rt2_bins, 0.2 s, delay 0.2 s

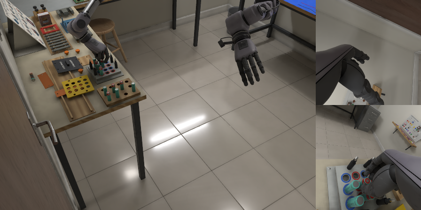R 215 -449 872, -1 1 -100, -9 100 1, 21, tips 15 28 124, 22 65 125, 5 65 125, -11 41 62, -27 38 57. L 480 332 1126, 34 53 -78, -92 2 -39, 96, tips 15 12 123, 26 -105 124, 5 -106 125, -16 -106 122, -40 -102 103. Base. Camera 1366 306 1778, -68 -25 -69, -33 94 -2

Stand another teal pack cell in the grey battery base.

0 137 137 143 128 128 128 197 128 128 128 128 128 128 128 128 128 128 128 128 128 128 128 128 128 128 128 128 128 0 128 128 128 128 128 128 128 128 128 128 128 128 128 128 128 128 128 128
